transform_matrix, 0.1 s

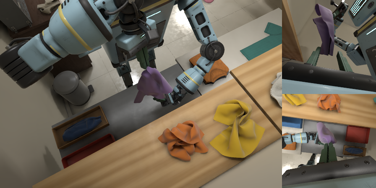R 345 -110 574, 35 0 -94, 32 -94 12, 2. L 349 -75 300, -10 -57 82, -98 19 0, 50. Base. Camera 610 -234 1045, -35 13 -93, 47 88 -6
right matrix: 0.881 0.318 0.350 0.345 0.338 -0.941 0.003 -0.110 0.330 0.116 -0.937 0.574; gripper: 0.002
left matrix: 0.154 -0.983 -0.103 0.349 0.801 0.185 -0.569 -0.075 0.578 0.005 0.816 0.300; gripper: 0.050
base: 0.000 0.000 0.000

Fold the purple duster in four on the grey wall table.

right matrix: 0.881 0.318 0.350 0.345 0.339 -0.941 0.003 -0.110 0.330 0.116 -0.937 0.574; gripper: 0.004
left matrix: 0.153 -0.983 -0.103 0.348 0.801 0.184 -0.570 -0.077 0.579 0.005 0.815 0.304
